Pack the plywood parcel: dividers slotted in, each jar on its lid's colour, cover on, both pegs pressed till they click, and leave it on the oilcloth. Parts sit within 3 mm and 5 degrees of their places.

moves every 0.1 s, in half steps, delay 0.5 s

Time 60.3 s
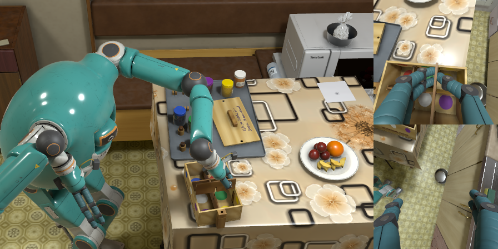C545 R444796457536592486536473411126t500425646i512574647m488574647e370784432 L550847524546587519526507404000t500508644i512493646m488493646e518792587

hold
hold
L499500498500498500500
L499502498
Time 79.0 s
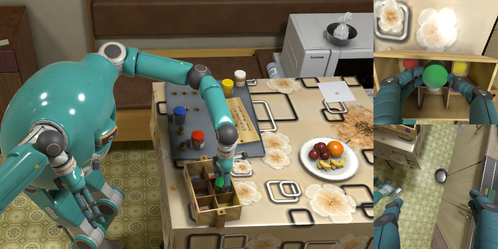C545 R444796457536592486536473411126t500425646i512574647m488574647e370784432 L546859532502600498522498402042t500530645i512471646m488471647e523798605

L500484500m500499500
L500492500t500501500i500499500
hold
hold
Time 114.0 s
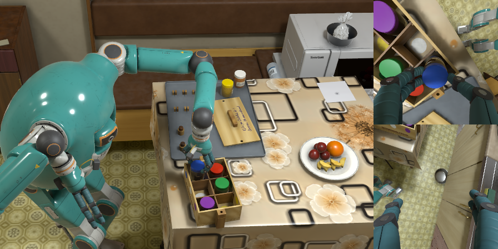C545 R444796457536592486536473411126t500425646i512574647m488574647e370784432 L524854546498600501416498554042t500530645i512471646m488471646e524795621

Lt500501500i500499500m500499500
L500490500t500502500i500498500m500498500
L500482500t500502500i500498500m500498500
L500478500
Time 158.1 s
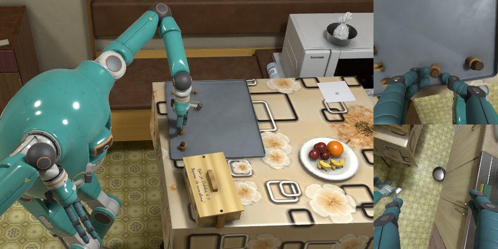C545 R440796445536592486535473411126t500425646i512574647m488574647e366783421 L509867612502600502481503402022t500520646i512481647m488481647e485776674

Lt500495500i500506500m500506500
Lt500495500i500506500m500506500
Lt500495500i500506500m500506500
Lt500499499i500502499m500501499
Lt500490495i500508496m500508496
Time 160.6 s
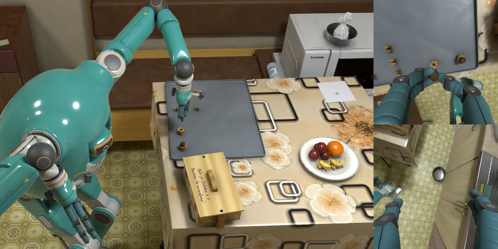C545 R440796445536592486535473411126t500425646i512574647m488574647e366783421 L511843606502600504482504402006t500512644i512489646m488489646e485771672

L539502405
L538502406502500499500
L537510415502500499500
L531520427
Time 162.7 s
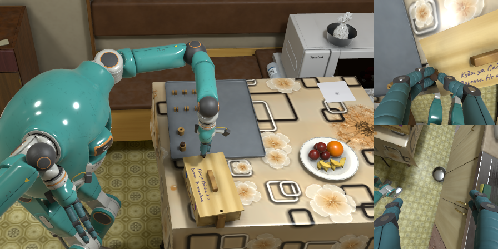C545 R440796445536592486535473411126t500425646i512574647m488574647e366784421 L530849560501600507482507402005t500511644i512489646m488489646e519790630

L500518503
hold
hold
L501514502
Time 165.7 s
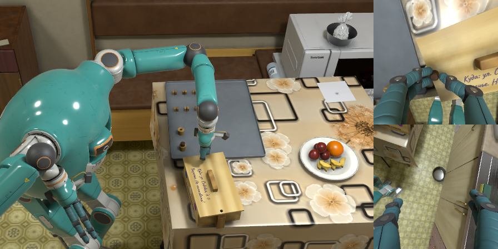C545 R440796445536592486535473411126t500425646i512574647m488574647e366784421 L530851560501600507482507402013t500515645i512485646m488485647e519791630

L443506583498478501500
L445514579498476501500
L457540562497476500500
L471564544497478500500
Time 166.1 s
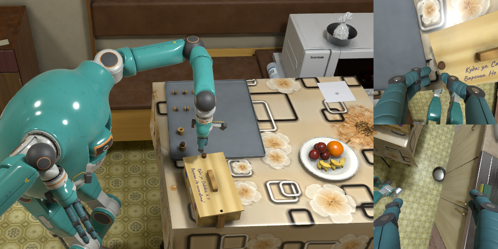C545 R440796445536592486535473411126t500425646i512574647m488574647e366784421 L524843570501600506493506400020t500519645i512482646m488481647e514785641

L485568522498482501500
L495558507498486501500
L500544500
L502530499
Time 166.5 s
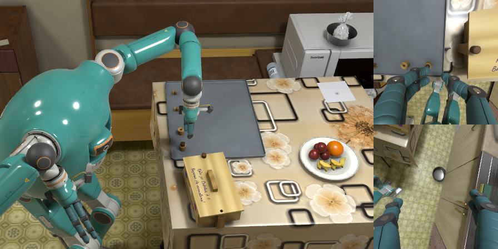C545 R440796445536592486535473411126t500425646i512574647m488574647e366784421 L514846585501600504509504400022t500520645i512481646m488481647e503782658

L502514499
hold
hold
L500510500e502500499
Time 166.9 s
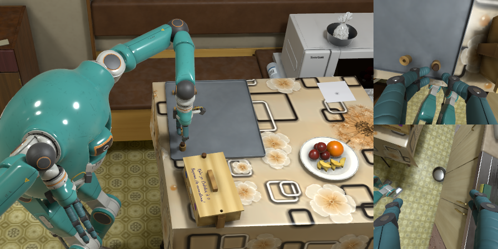C545 R440796445536592486535473411126t500425646i512574647m488574647e366784421 L511860589499600503521503402022t500520645i512481646m488481647e502787661

L500522500e503506498
L500524500e503510498
L500522500e503510495
hold
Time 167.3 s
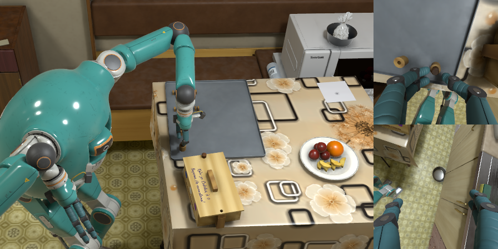C545 R440796445536592486535473411126t500425646i512574647m488574647e366784421 L511863589500600502521503402022t500520645i512481646m488481647e502788660

L500504500
hold
Lt500496501i500505500m500505500
hold
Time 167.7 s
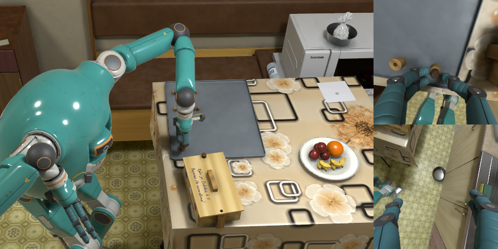C545 R440796445536592486535473411126t500425646i512574647m488574647e366784421 L511868589499600503521503402022t500520645i512481646m488481647e503790660

Lt500496500m500505500
Lt500494500i500505500m500505500
Li500505500m500505500
Lt500497500i500505500m500506500
Lt500495497i500504498m500504498
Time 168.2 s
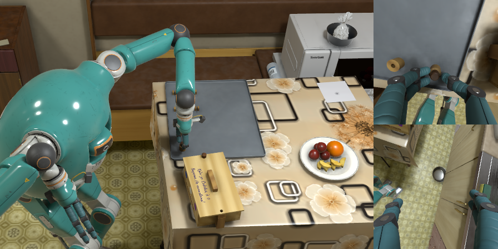C545 R440796445536592486535473411126t500425646i512574647m488574647e366784421 L511868589500600503521503402017t500517646i512484646m488484647e503790659

Lt500485492i500511495m500511494
Lt500476487i500517492m500517491
Lt500475486i500519491m500519491
L500492500t500476487
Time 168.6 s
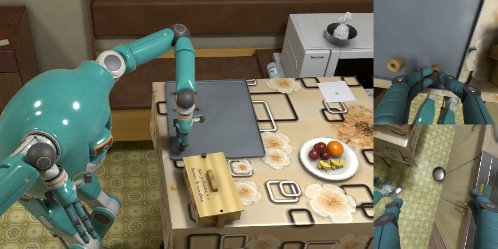C545 R440796445536592486535473411126t500425646i512574647m488574647e366784421 L511868589500600503521503402010t500514646i512487647m488488648e503790660

L500476500
L500468500
L500472500
L500482500
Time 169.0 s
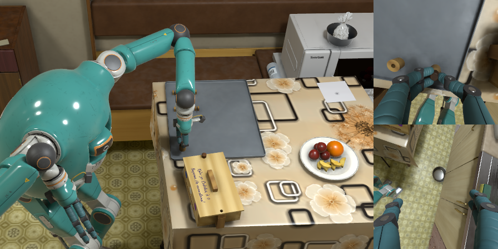C545 R440796445536592486535473411126t500425646i512574647m488574647e366784421 L511867589500600503521503402006t500511644i512488646m488489646e503790659

hold
hold
hold
L500478500
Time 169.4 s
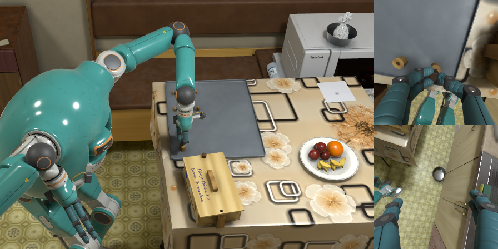C545 R440796445536592486535473411126t500425646i512574647m488574647e366784421 L511861589500600502521502402006t500511644i512488646m488489646e502787660

L500450497
L506426485
L511414469
L521424443503500500500
L529444421e556496420
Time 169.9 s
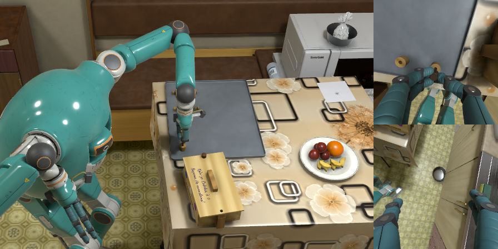C545 R440796445536592486535473411126t500425646i512574647m488574647e366784421 L511861589499600503521503402006t500511644i512488646m488489646e502786660

L536470407
L537488402503500500500
L536498400
L537500399
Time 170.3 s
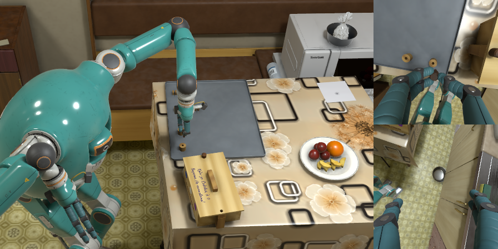C545 R440796445536592486535473411126t500425646i512574647m488574647e366784421 L513844584500600503521502402006t500511644i512488646m488489646e506781655

L537502399
L537500399502500499500
L537500399
L537500399
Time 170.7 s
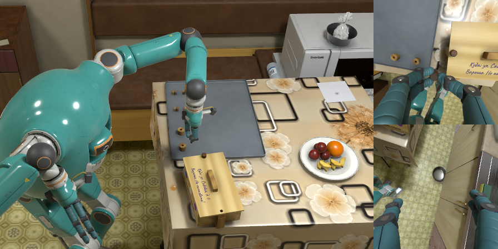C545 R440796445536592486535473411126t500425646i512574647m488574647e366783421 L521838561499600505521505402006t500511644i512488646m488489646e518784633

L537500399
L537500399
L537500402502500499500t500478488i500520490
L537502405
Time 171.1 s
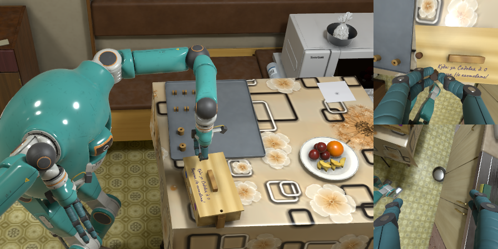C545 R440796445536592486535473411126t500425646i512574647m488574647e366783421 L529838538499600506521506402006t500511644i512488646m488489646e522786609

L531504420
L525508435
L524510443499500498500
L517520464
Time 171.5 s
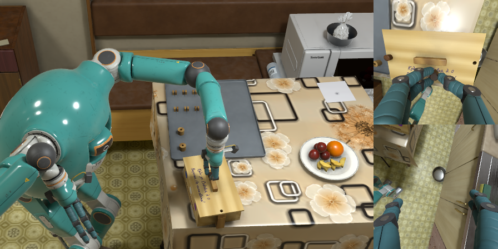C545 R440796445536592486535472411126t500425646i512574647m488574647e366783421 L537838516499600507521508402006t500511644i512488646m488489646e519785584

L507528487
L504528499
L503520500
L500512500
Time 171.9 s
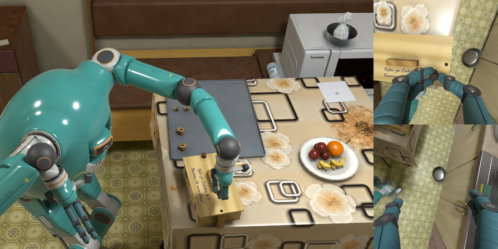C545 R440796445536592486535472411126t500425646i512574647m488574647e366783421 L543840501498600508521508403006t500512644i512488646m488489646e508785562

hold
hold
L501504502
L502510499
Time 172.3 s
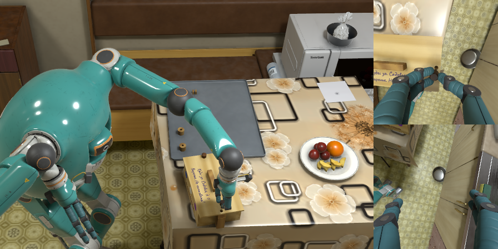C545 R440796445536592486535473411126t500425646i512574647m488574647e366783421 L544845499499600508521508402006t500512644i512488646m488489646e506788559

L502516499
L500518500501500502500
L501520502
L500522500
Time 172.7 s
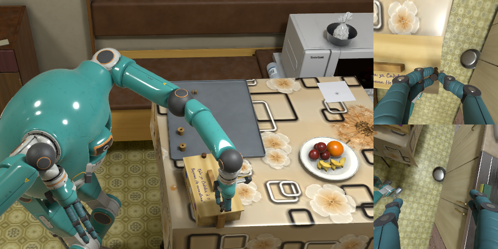C545 R440796445536592486535473411126t500425646i512574647m488574647e366783421 L544846499499600508521508403006t500512644i512488646m488489646e506788559

L500526500
L501522502
L501520502500500500500
hold
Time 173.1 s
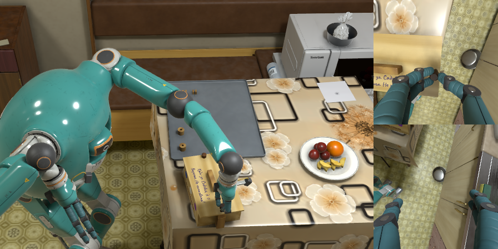C545 R440796445536592486535473411126t500425646i512574647m488574647e366783421 L544849499499600508521508403006t500511644i512489646m488489646e505790558

L501512502
hold
hold
L501502502
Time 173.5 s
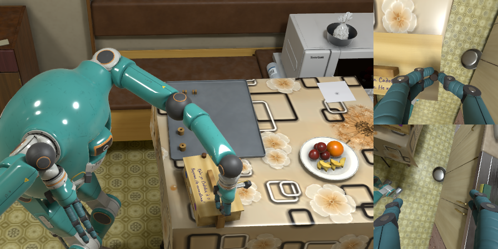C545 R440796445536592486535473411126t500425646i512574647m488574647e366783421 L544852499499600508521508403005t500511644i512489646m488489646e505792557

L501496502
hold
hold
hold
Lt500488495i500510496m500510496
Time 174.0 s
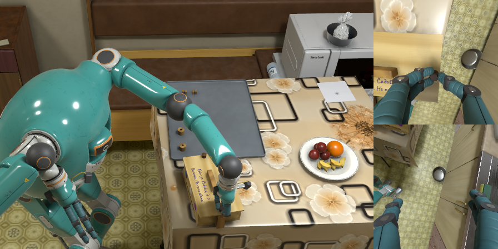C545 R440796445536592486535473411126t500425646i512574647m488574647e366784421 L544852499499600508521508403006t500511644i512489646m488489646e505792558

Lt500499500i500501500m500501500
Lt500501500i500499500m500499500
Lt500502500i500498500m500497500
Lt500501499
hold
Lm500500499
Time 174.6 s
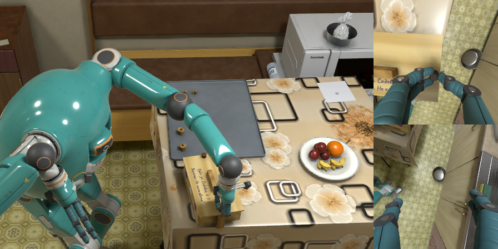C545 R440796445536592486535473411126t500425646i512574647m488574647e366783421 L544852499499600508521508403007t500512645i512488646m488489646e506792558

hold
hold
hold
L500476500t500509500i500491500m500491500
